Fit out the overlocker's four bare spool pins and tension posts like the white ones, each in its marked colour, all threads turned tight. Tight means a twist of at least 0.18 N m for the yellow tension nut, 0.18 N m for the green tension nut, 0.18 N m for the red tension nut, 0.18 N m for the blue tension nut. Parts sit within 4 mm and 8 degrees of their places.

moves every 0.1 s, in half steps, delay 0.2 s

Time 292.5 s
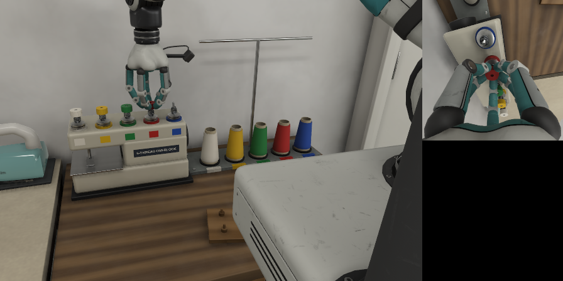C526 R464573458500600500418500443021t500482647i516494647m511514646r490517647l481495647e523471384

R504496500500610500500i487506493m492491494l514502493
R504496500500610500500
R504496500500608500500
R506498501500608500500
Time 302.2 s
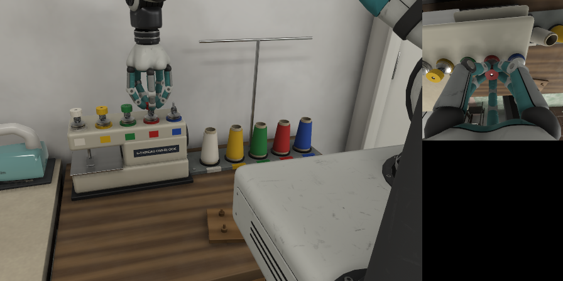C526 R465574458500600500574500433022t500480647i517493647m512514647r490516647l481493647e523471384

Rt500499500i501500500m500501500r499500500
Rt500497499i503499499m501502499r498502499l497499499
Rt500494500i507498500m505507499r495506499l494498500
R502498498500488500500t500495500i506499500m504506499r494506499l494498499
R502496498500448500500t500498500m502505500r496503500l497499500
R502496498500410500500
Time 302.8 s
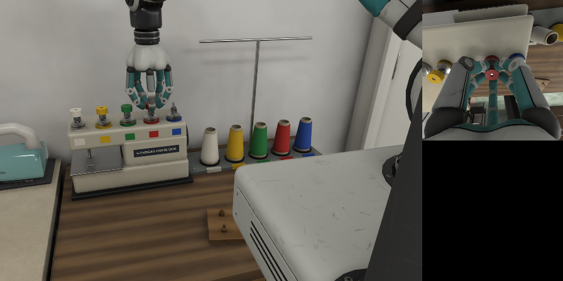C526 R465574458500600500574500433029t500476646i520492646m513516647r488518647l478493647e523471384

R504498498500394500500r500499500
R504498498500392500500
R502498498500392500500
R502496498500390502500
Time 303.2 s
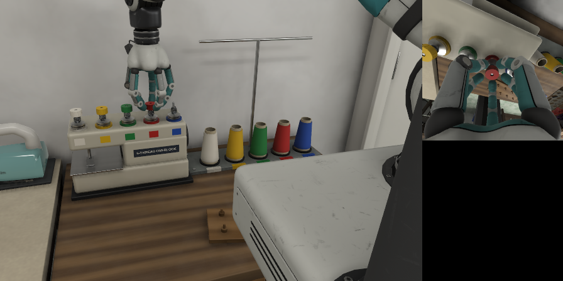C526 R465574458500600500598500481037t500474647i524491647m515521647r484522647l475492647e523471384

R502498498500390502500
R504498498500392500500
R502498498500392500500
R502496498500392500500
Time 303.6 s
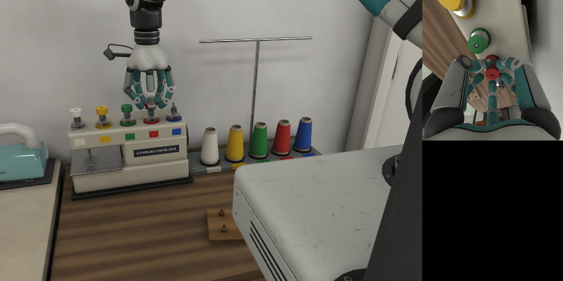C526 R465574458500600500582500558036t500474647i524491647m515521647r484521647l475492647e523471384

R502496500500392500500
R502498500500392500500
R502498498500390500500
R504498498500390500500
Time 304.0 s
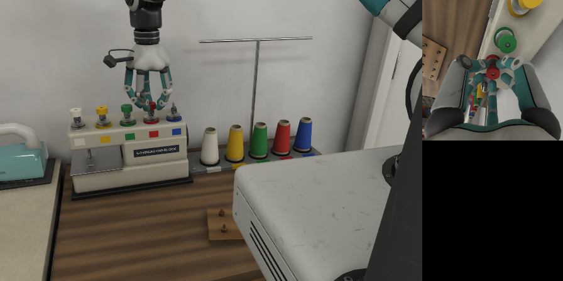C526 R465574458500600500516500599036t500474647i524491647m515521647r484521647l475492647e523471384

R504496498500392500500
R502498498500392500500
R502498498500392500500
R502498498500392500500
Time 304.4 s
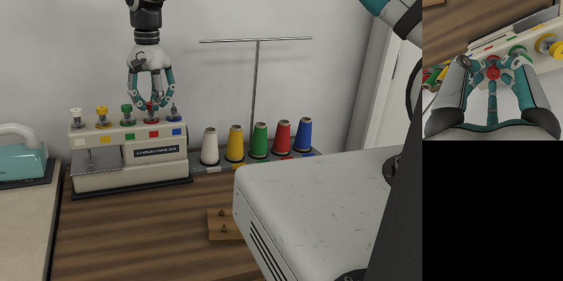C526 R465574458500600500441500580036t500474647i524491647m515521647r484521647l475492647e523471384

R502496498500392500500
R502496498500390500500
R502498498500390500500
R504498498500392500500
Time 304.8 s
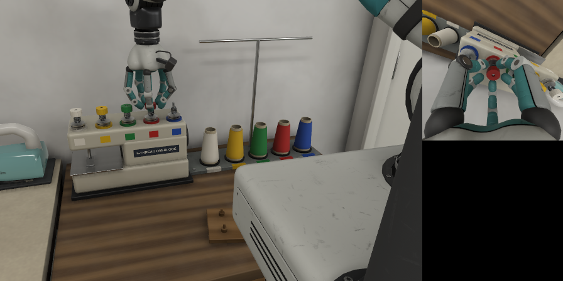C526 R465574458500600500401500514036t500474647i524491647m515521647r484521647l475492647e523471384

R504498498500392500500
R502498498500392500500
R502498498500392500500
R502498498500392500500
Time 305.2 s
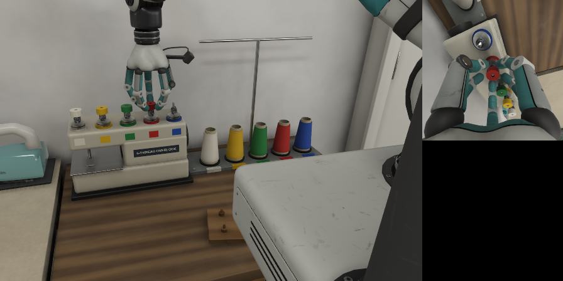C526 R465574458500600500427500431036t500474647i524491647m515521647r484521647l475492647e523471384

R502498498500390502500
R502498498500390502500
R504496498500394500500t500501500i499501500m499499500r501499500l501500500
R504496498500428500500t500504500i495502500m497496500r503497500l504502500
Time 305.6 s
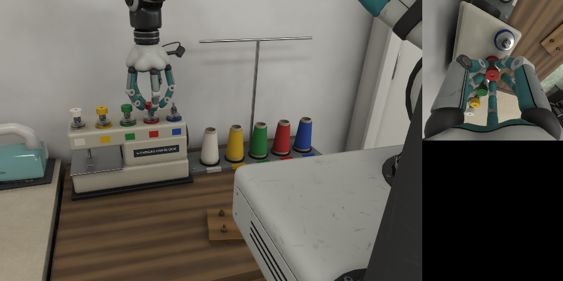C526 R464574458500600500489500401036t500474647i524491647m515521647r484521647l475492647e523471384

R502498498500468500500t500505500r503496500l505502500
Rt500505500i495502500m497495500r503496500l505502500
Rt500505500i494502500m497495500r503496500l505502500
Rt500505500i495502500m497495500r503496500l505502500
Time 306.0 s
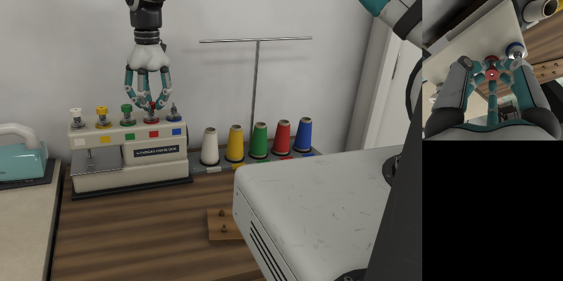C526 R465574458500600500541500409030t500477647i521493647m513519647r486519647l477493647e523471384

Rt500501500i494502500m496495500r503496500l500500499
R504498498500504500500t500502499i496501498m498497498r502497498l504501498
R504498498500536500500t500505497i492503495m495494495r504494495l509503495
R502498498500578500500t500507496i491503494m494493494r506493495l512504495
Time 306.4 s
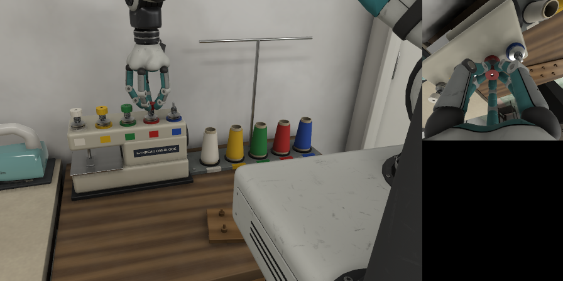C526 R464574458500600500541500409022t500481647i517494648m511515648r488516648l480494648e523471384

R502498498502602500500l511503495
R502496498502608500500t500507497i490503495m494492495r506492496l511503495
R502496498500608500500t500507496i489504494m492491494r506490494l512503494
R504496500500610500500t500508496i488504493m492490493r507489493l513503493
